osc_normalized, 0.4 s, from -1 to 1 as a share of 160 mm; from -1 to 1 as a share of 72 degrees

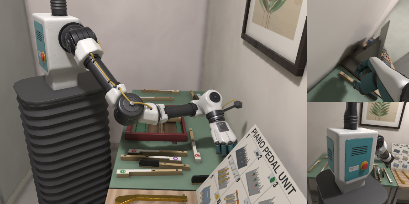R 332 -715 86, 2 -24 -97, -42 -88 21, 17, tips 15 31 124, 24 63 125, 6 63 125, -10 40 66, -21 40 59. Base. Camera -349 -1190 665, 53 74 -42, 82 -57 2

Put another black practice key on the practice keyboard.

[-0.048, -0.086, -0.142, -0.001, -0.002, -0.065, 0.65, -0.003, -0.025, 0.008, 0.000, 0.012, 0.002, 0.000, 0.007, 0.002, 0.000, 0.000, 0.000, 0.000, 0.000, 0.000, 0.000, 0.000, 0.000]
